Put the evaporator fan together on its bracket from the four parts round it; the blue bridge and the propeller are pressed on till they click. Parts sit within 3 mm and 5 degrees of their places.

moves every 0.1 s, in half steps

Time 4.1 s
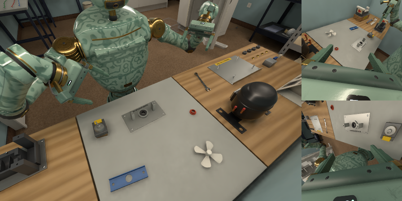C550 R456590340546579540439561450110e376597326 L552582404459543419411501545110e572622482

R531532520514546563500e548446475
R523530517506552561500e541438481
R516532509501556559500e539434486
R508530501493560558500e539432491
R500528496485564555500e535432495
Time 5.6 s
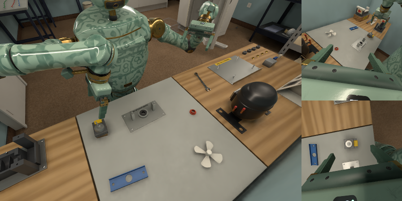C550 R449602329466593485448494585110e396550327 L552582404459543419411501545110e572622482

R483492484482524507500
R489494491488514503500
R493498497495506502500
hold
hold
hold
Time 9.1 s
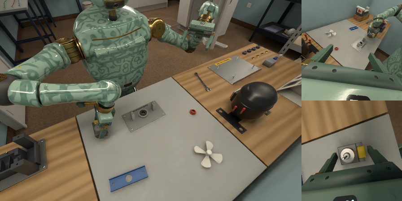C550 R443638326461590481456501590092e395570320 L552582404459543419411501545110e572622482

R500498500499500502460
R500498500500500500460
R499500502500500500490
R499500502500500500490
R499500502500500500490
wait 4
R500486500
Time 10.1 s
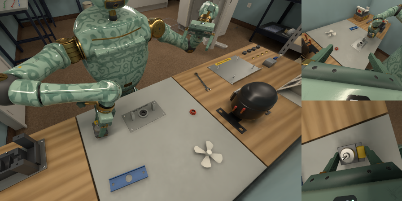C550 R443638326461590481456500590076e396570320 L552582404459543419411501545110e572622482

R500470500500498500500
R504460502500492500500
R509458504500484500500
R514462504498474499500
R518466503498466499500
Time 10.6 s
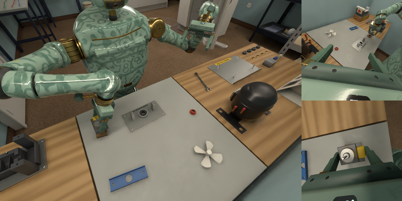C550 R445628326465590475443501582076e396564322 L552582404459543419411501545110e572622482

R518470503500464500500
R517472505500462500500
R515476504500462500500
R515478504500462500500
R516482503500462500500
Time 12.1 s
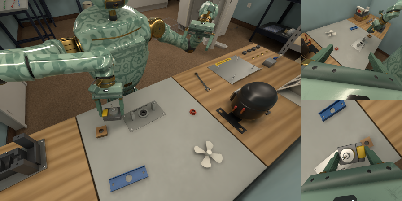C550 R462618331505590458401500488076e394554325 L552582404459543419411501545110e572622482

R532490512500462500500e504500500
R536494513500462500500e505500498
R539494515499460497500
R539494517499462497500
R536494518500462500500
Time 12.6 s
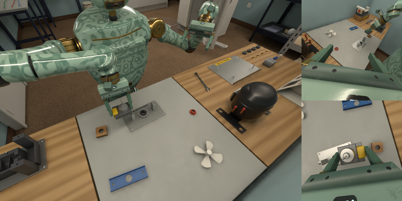C550 R472617334520590462411500454076e396555325 L552582404459543419411501545110e572622482

R529496515500462500500
R521496511500460500500
R518496510501460498500
R516496509501462498500
R516498509498462499500
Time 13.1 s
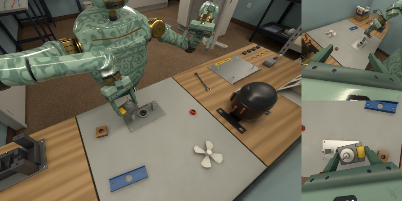C550 R478617337532591472434500425076e395558324 L552582404459543419411501545110e572622482

R516496509498462499500
R515496511500462500500
R513496510501462498500
R514496508501462498500e491506501
R512496507498462499500e491502501 L498500499500500500497
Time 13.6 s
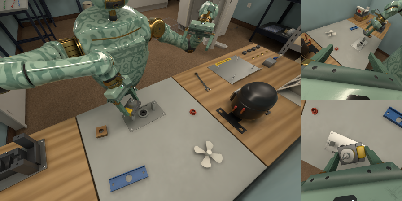C550 R483617339540591485465500406076e393560323 L552582404459543419411501545110e572622482

R511496509498462499500e496508498 L499508491503498499500
R512496512501462498500e497510497 L501520477507494499491
R513496510501462498500e501506498 L502536455514490497500
R511498509498462499500e503508497 L502550440522484494491
R509498508500462500500e503506497 L504560430527480492500
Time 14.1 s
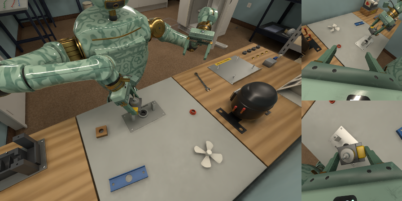C550 R486617342542591500500500400076e393563323 L553591393468554422407498537089e574619482

R509498508500462500500 L506566426529478493491
R509498508501462498500 L506564426529478493500
R510500511499462497500 L506562426530476491491e525470428
R509502508499462497500 L506562426530476491500
R509504508500462500500 L504564425530476491490
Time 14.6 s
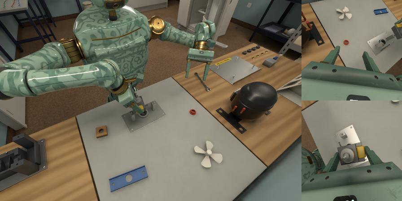C550 R489618344540591515535500406076e395565322 L554608373486575436401496516062e581610466

R513510510500464500500 L505564424530476491500
R519520512500470500500 L505560424527478492494
R519534511500484500500 L504548436522482494500
R516542509 L501534452518486495500
R510532507 L499520471511492496500e496484463
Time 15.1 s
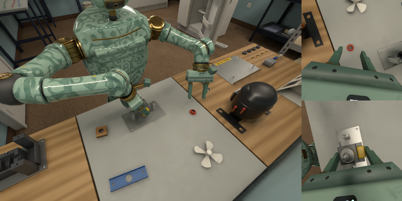C550 R493627347536591522551501414076e402569320 L555622356500588452400500500055e579607443

R503516503 L500508485e500486485
R499504502 L502502496500498500500
hold
hold
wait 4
L499496502
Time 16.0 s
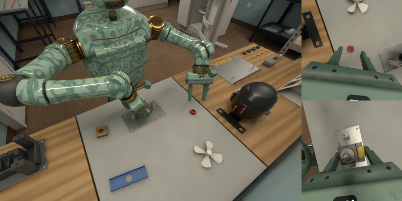C550 R494628347536591522551500414076e403570320 L556623355500588453400500499055e579605441

hold
hold
hold
R502508505498498499500
R503520508
R501528507
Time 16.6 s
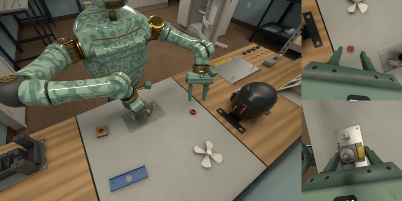C550 R494631347536591521551499414076e404571320 L556622355500588453400500499055e580605441

R499528502
R499522502 L497498501
R499516502
R499512502
R497514501
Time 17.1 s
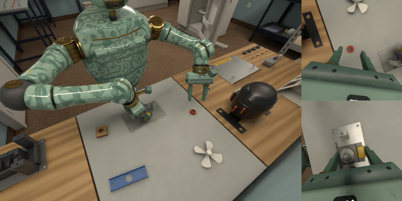C550 R494637348536591521552500414076e405575319 L556622355500588453400500499055e580605441

hold
hold
R500502500499500502510
hold
hold
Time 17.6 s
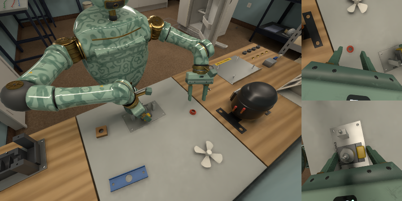C550 R494639348536591521552499414086e405576319 L556622355500588453400500499055e580605441

hold
R497496501
R497486501
R497472501
R496452500e488468503
R493434497
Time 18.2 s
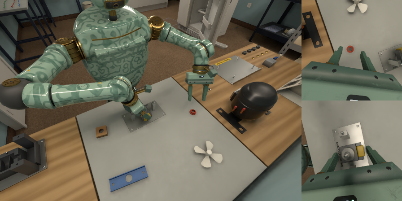C550 R494633347536591521551499414086e404572320 L556622355500588453400500499055e580605441

R487420494501500498500
R482416486502502496500
R476426459503506497500
R473444432503508497497
R476472409502508496500
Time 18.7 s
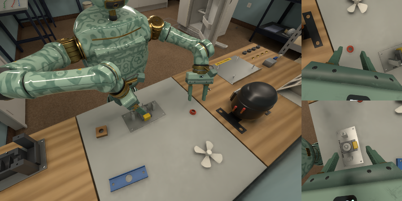C550 R489614339539590521548500412083e395565322 L556622355500588453400500499055e579605441

R478496399502506496497
R480508395502506496500
R481508394500508496500
R481506394500508496500
R481508394502508496496
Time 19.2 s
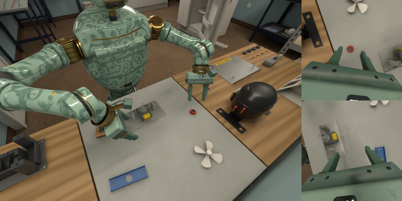C550 R484614311543588520543500410080e390569321 L555622355500588453400500499055e580605441

R481512394502508496500
R482514396500508496500 L500502500500500500496
R482520401499508497500 L500510500
R484528406499508497497 L500524496500500500492e499504502
R487530425499506497500 L500544489
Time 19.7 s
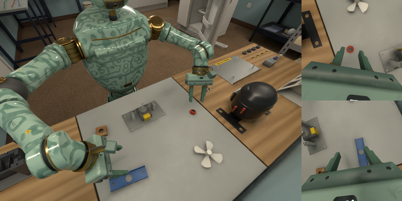C550 R479619284547586519537500407073e397573320 L555625355501588453400500499043e579606442

R491526446 L499562487500500500496
R495516467498502499500 L497566488
R497508486 L498558490
R500502496 L501540494
L499522497
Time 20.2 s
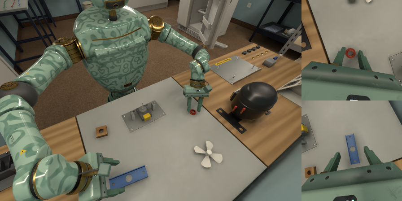C550 R477623275549585518535500406073e402576319 L555640351500588453400500499039e577613442

L500508500
L499502502
hold
hold
L500498500500500500461
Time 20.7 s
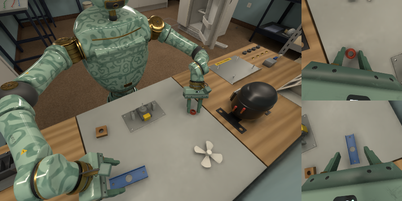C550 R477623275549586518535500406073e402576319 L555641351500588453400500499037e577614443

hold
hold
hold
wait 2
L497486501
L495468502
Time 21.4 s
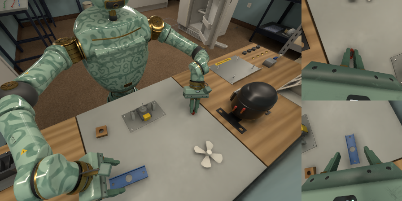C550 R477623275548586518535500406073e402576319 L555640351500588453400500499012e577613442

L480444500
L466426498e508454471
L451412496e510432463
L440410498
L423422497
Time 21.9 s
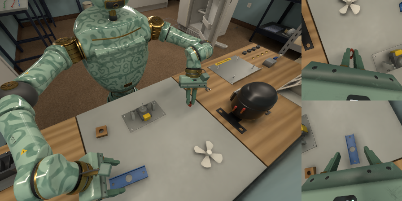C550 R477623275549586518535500406073e402576319 L545621350501588453400500499012e578600434

L408442495e484446441
L397464492e476450435
L391482494500500500500e468458434
L389492496e461460433
L389496496e456462435
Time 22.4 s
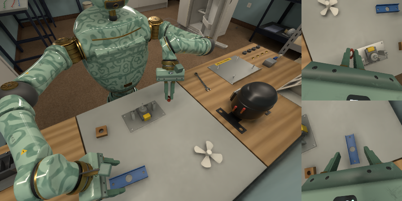C550 R477623275548586518535500406073e402576319 L518612349501588453400500498012e571587417

L389502496e448464434
L395504496e444468439
L415510496e450482450
L438512497e462488466
L463510499e479488482
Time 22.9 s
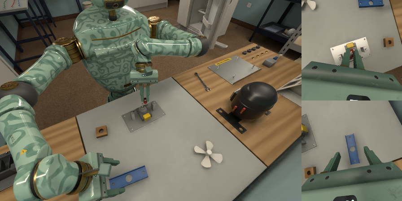C550 R477623275549586518535500406073e402576319 L494615348501589454400500498012e558580402

L482504501
L493502501
hold
L500500500498500499500
hold
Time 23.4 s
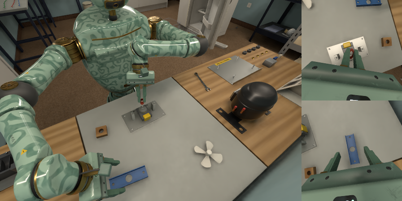C550 R477623275549586518535500406073e402576319 L491615347501588453400500499012e557579401

hold
hold
hold
L500510504
L499520506
L498524504
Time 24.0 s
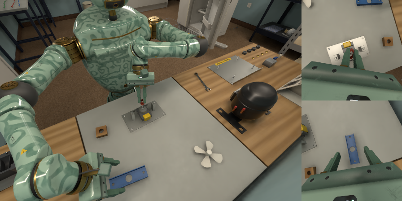C550 R477623275549586518535500406073e402576319 L492618348501588453400500499012e557581401

L499522502
L499522502
L499520502e504504502
L499518502e504496502
L499518502e504496502
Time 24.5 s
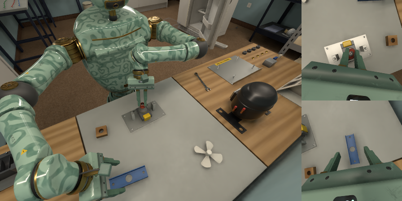C550 R477623275548586518535500406073e402576319 L491624348501588453400500498018e557583402

L500518500e502504501
L500516500e502508501
L499516502
L499520502
L499512502
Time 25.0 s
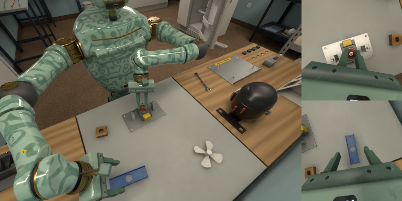C550 R477623275549586518535500406073e402576319 L491629348501588453400500499022e558585402

hold
hold
L499504502502500501515
hold
hold
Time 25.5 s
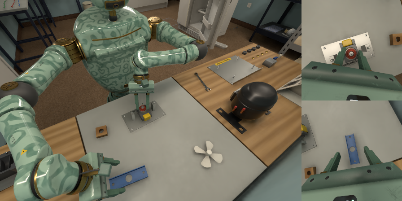C550 R477623275549586518535500406073e402576319 L491629348500588453400499498037e558585402

hold
L499496502
L501484503
L499470506
L499450513
L504434515498496499503
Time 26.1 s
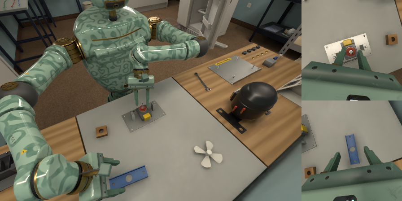C550 R477623275549586518535500406073e402576319 L491621350500588453400500498037e558581402

L524432504498492499500
L549442486498488499500
R500500500 L570466463496488498500
L583490444496488498504
L589502436496488498500
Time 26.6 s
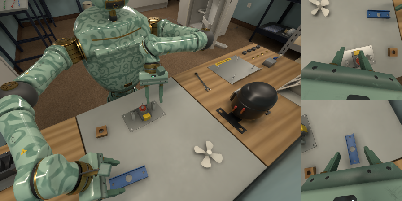C550 R477623275549586518535500406073e402576319 L508612341506587451401500488044e563575407

L589502436496488498503
L589502436494488498500
L587502435494488499503
L587504435494486499500
L586504437496488498500
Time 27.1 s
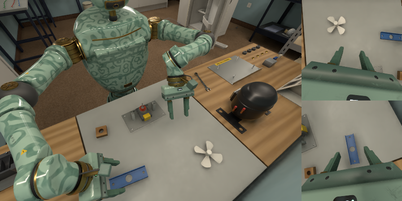C550 R477623275549586518535500406073e402576319 L531613323512585449403500476050e566578410

L586506437496488498500
R499500502500500500497 L586508437494488498505
R503510503 L585516439494488498500
R507524505500500500493e504504500 L577524442494490498500
R513548510 L561526454496492498500
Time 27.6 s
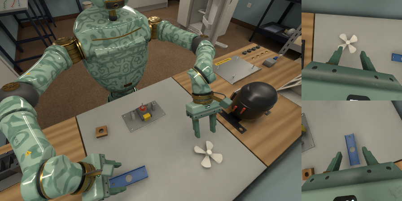C550 R478627276548586518535500406063e402577319 L553617307518584448406500467055e562581406

R519564512500500500495 L542524468496494498500
R517568512 L524516480
R512560507 L511508490
R507542505 L503502497
R503524503
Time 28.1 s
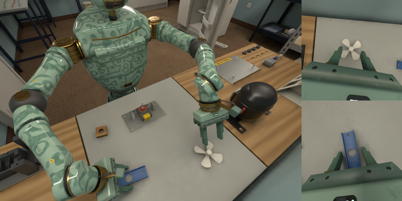C550 R482643278548586518535500406058e404585319 L559621303519583448406500465055e559583403

R501510503499500502500
R499502502 L497498501
hold
hold
R499498502500500500460
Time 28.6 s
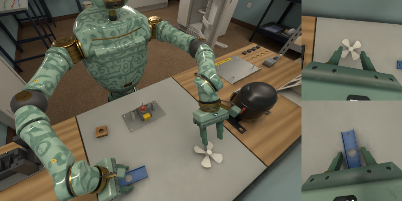C550 R482643278548586518535500406055e405585319 L558620303519583448406500465055e559584403

R499498502500500500460
R500498500500500500460
hold
hold
hold
R498486504
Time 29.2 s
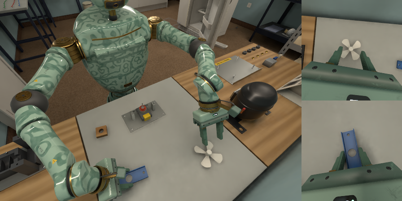C550 R482643278548586518535500406041e405585319 L558620303519583448406500465055e559583403

R499470506
R502448520500498500500
R506430535500496500500
R507418549500494500500
R507414560501492498500
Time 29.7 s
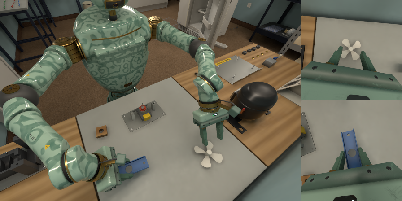C550 R483629284547586519537500407041e400577319 L558620303519583448406500465055e559583403

R510422574501492498500
R512436588502492501500
R514456600502490501500
R516474605502490501500
R517490607502492501500
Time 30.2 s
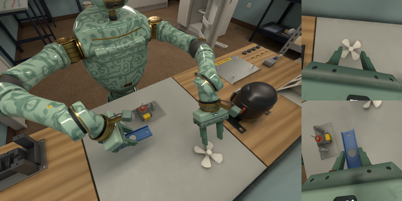C550 R486615307546586522544499410041e393570321 L558620303519583448406500465055e559584403

R516496609502492501500e492490503
R516498609500492500500e499490502
R518500610500492500500e506490501
R517502607502494501500
R516506600502494501500
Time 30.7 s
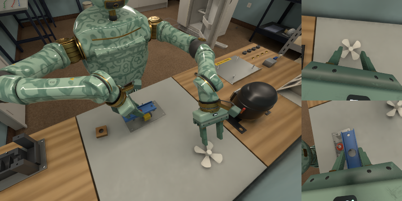C550 R491614336544586524549499413041e394568321 L558621303519583448406500465055e559584403

R513510582
R507514560501496498500
R504512537
R504506517502498501500
R501500507
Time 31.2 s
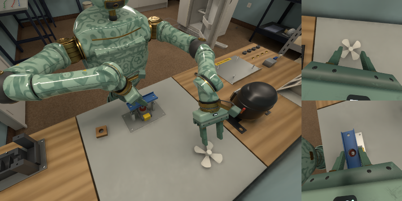C550 R493617350543586526552500415041e398568321 L558620303519583448406500465055e559584403

R499500502500500500500
hold
hold
hold
R498508499
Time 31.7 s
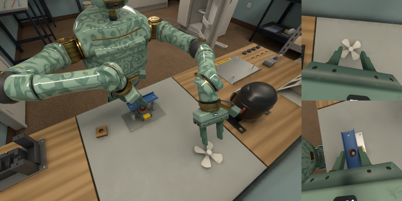C550 R493618350543586526552500415041e398568321 L558620303519583448406500465055e559584403

R496520500498502499500
R496534500
R496540498
R498532499
R499522502
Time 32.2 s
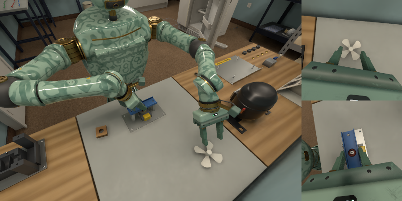C550 R492626349544586526552499414041e397572320 L558621303519583448406500465055e559584403

R499516502
R500516500
R498518499
R498524499
hold
